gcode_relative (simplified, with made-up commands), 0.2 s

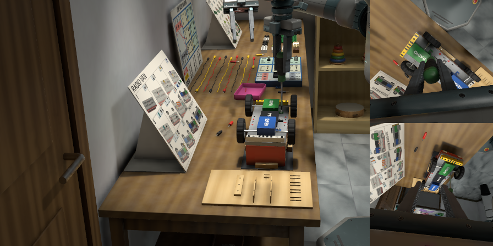R 544 -193 316, 0 66 -75, -100 0 0, 52. L 433 2 252, 0 0 -100, -60 80 0, 30. Base. Camera 718 1789 760, 3 -93 -36, -100 -1 -6

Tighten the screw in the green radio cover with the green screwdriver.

T2 G91 G1 X0.1 Y0.0 Z-3.9 A0.0 B0.0 C0.0 S18.8
